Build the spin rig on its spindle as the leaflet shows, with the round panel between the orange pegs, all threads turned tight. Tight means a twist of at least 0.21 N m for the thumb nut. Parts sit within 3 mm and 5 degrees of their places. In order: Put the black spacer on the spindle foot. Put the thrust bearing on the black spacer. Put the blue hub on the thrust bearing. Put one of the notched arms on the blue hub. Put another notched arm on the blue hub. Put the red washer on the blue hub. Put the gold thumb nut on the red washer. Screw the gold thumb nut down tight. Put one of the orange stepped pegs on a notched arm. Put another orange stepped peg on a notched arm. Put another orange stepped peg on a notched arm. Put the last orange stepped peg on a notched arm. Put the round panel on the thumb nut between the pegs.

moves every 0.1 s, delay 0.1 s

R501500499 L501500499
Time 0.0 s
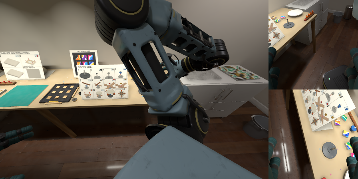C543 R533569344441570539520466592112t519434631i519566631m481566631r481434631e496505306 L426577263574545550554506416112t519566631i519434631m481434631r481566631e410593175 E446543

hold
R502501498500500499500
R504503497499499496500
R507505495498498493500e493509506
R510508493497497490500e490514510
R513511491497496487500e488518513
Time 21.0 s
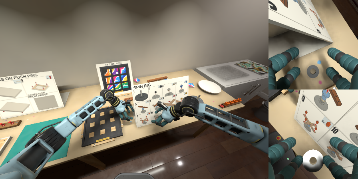C543 R538629320456587521544500590053t519465631i519534631m481524634r481475635e622578261 L495640333558581492487500401044t519530631i519470631m481470631r481530631e417600276 E500543

hold
hold
hold
hold
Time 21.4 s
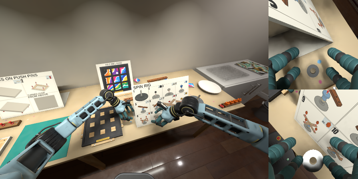C543 R538629320456587521544500590053t519465631i519534631m481524634r481475635e622578261 L495640333558581492487500401044t519530631i519470631m481470631r481530631e418601275 E500543

L499511499
L499523499
L499530499
L500529499
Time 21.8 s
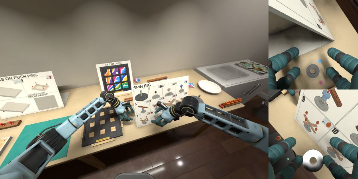C543 R538629320456587521544500590053t519465631i519534631m481524634r481475635e622578261 L494644333558581492487500401044t519530631i519470631m481470631r481530631e418602275 E500543

L500520499
hold
hold
hold
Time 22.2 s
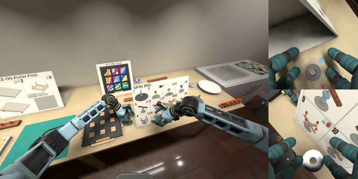C543 R538629320456587521544500590053t519465631i519534631m481524634r481475635e622578261 L494651333558581492487500401044t519530631i519470631m481470631r481530631e420603274 E500543

hold
Lm500508500r500493500
Lm500507502r500493502
Lm500507502r500493502
Lm500508501r500492501
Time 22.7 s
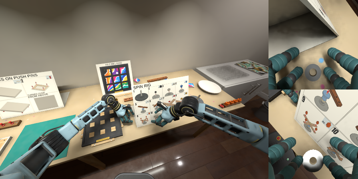C543 R538629320456587521544500590053t519465631i519534631m481524634r481475635e622578261 L495651333558581492487500401044t519530631i519470631m481475632r481525632e420603274 E500543

Lm500510500r500490500
Lm500511499r500489499
Lm500512498r500488498
Lm500512497r500488497
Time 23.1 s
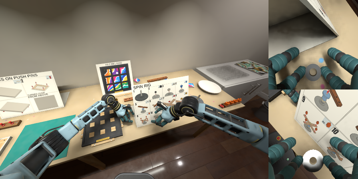C543 R538629320456587521544500590053t519465631i519534631m481524634r481475635e622578261 L495651333558581492487500401044t519530631i519470631m481480634r481520634e420603274 E500543

L499500499
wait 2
L499494499
L498487499
L494474497
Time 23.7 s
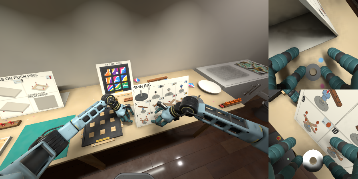C543 R538629320456587521544500590053t519465631i519534631m481524634r481475635e622578261 L494650333558581493487500401044t519530631i519470631m481481634r481519634e419603274 E500543

L488463493
R499499498 L482454487500499500500
L480449481500497500500
L484449472500492500500e470492485
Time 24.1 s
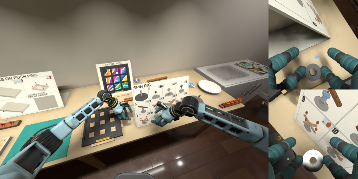C543 R538629320456587521544500590053t519465631i519534631m481524634r481475635e622578261 L491639331558581493488501401044t519530631i519470631m481481634r481519634e415601273 E500543

L490452463499487500500e470494480
L500462453499484500500e473498475
L507472448499483500500e477500474
L510487450499484499500
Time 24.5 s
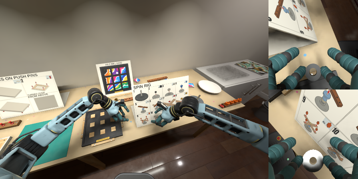C543 R538629320456587521544500590053t519465631i519534631m481524634r481475635e622578261 L488624320558581502502501400044t519530631i519470631m481481634r481519634e405598267 E500543

L509497457499487499500
L506501471499492499500
hold
hold
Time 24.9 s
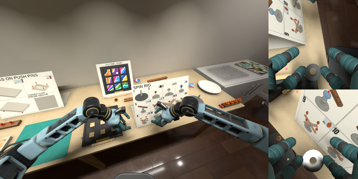C543 R538629321456587521544500590053t519465631i519534631m481524634r481475635e622578261 L491622308558581510516500401044t519530631i519470631m481481634r481519634e400599260 E500543

hold
hold
L500500499
hold
L500500499
L500500499
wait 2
L500500499 B500499500
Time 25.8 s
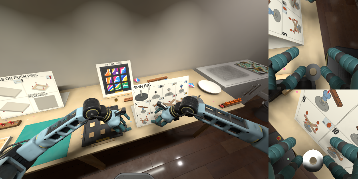C543 R538629320456587521544500590053t519465631i519534631m481524634r481475635e622578261 L492623307558581509516500401044t519530631i519470631m481481634r481519634e400599259 E500543

B501494500
B503487501
B505480501
B506474501
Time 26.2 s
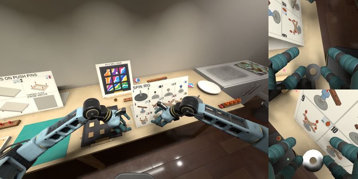C543 R538629321456587521544500590053t519465631i519534631m481524634r481475635e623578261 L492623307558581509516500401044t519530631i519470631m481481634r481519634e401599260 E500543

B507468502
B508462503
B509456503
B510451503
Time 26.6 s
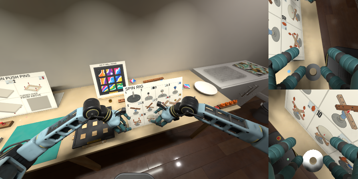C543 R538629321456587521544500590053t519465631i519534631m481524634r481475635e622578261 L492623307558581509516500401044t519530631i519470631m481481634r481519634e400599259 E500543

B512446503
B513442503
B513438503
B514435504
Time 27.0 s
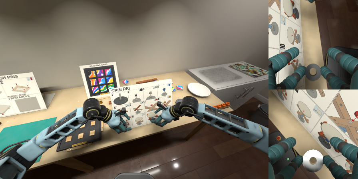C543 R538629321456587521544500590053t519465631i519534631m481524634r481475635e622578261 L492623307558581509516500401044t519530631i519470631m481481634r481519634e400599259 E500543

B515433504
B515431504
B515430504
B515429504
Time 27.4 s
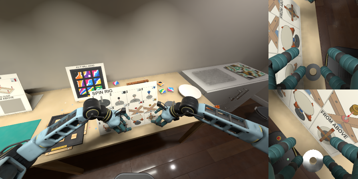C543 R538629321456587521544500590053t519465631i519534631m481524634r481475635e622578261 L492623307558581509516500401044t519530631i519470631m481481634r481519634e400599259 E500543

B515430504
B515431504
B515432504
B515434504
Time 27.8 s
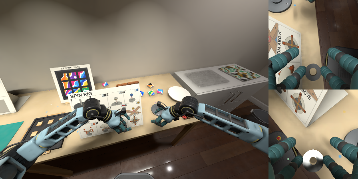C543 R538629320456587521544500590053t519465631i519534631m481524634r481475635e622578261 L491623307558581509516500401044t519530631i519470631m481481634r481519634e400599259 E500543

B514437504
B513440503
B512444503
B511449503
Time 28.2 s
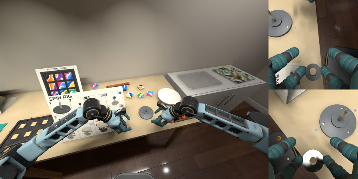C543 R538629320456587521544500590053t519465631i519534631m481524634r481475635e621578261 L491623307558581509516500401044t519530631i519470631m481481634r481519634e399599259 E500543

B510454503
B509459503
B507465502
B506472501
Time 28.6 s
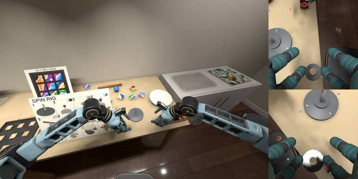C543 R537629320456587521544500590053t519465631i519534631m481524634r481475635e621578261 L491623307558581509516500401044t519530631i519470631m481481634r481519634e399599259 E500543

B505478501
R498499499 B503484501
B502491501
hold
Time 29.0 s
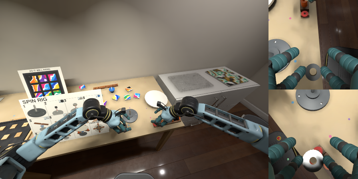C543 R537629320456587521544500590053t519465631i519534631m481524634r481475635e621578261 L491623307558581509516500401044t519530631i519470631m481481634r481519634e399599259 E500543

hold
hold
hold
hold
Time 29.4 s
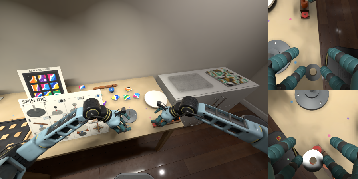C543 R538629320456587521544500590053t519465631i519534631m481524634r481475635e622578261 L492623307558581509516500401044t519530631i519470631m481481634r481519634e400599259 E500543

L502500509500495500500
L503501520500490500500
L505502533500484500500
L506502542500480500500
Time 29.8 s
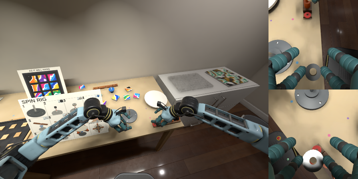C543 R538629321456587521544500590053t519465631i519534631m481524634r481475635e622578261 L492623311557581513522500402044t519530631i519470631m481481634r481519634e402600261 E500543

L507501548501477500500
L508501551501475500500
L508503552501475500500
L508507550501475500500e530508517
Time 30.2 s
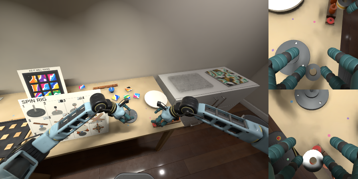C543 R538629320456587521544500590053t519465631i519534631m481524634r481475635e622578261 L494624327552581526545499411044t519530631i519470631m481481634r481519634e409602267 E500543

L506511543501478500500
L505513534501481500500
L503510521
L502505510501493500500
